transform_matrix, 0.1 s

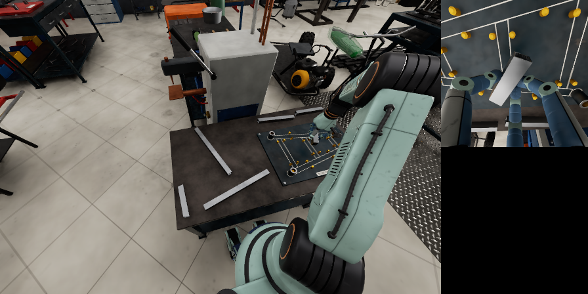R 389 -407 894, 0 1 -100, 56 83 0, 16, tips 0 -30 148, 7 6 147, -7 6 147. Base. Camera 42 192 1510, 54 -14 -83, -25 -97 0
matrix: -0.829 0.559 -0.002 0.389 0.559 0.829 0.006 -0.407 0.005 0.004 -1.000 0.894; gripper: 0.016; thumb: 0.000 -0.030 0.148; index: 0.007 0.006 0.147; middle: -0.007 0.006 0.147
base: 0.000 0.000 0.000

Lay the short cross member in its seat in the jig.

matrix: -0.941 0.339 -0.005 0.380 0.339 0.941 -0.003 -0.472 0.003 -0.004 -1.000 0.893; gripper: 0.002; thumb: 0.000 -0.017 0.143; index: 0.004 -0.002 0.144; middle: -0.004 -0.003 0.144
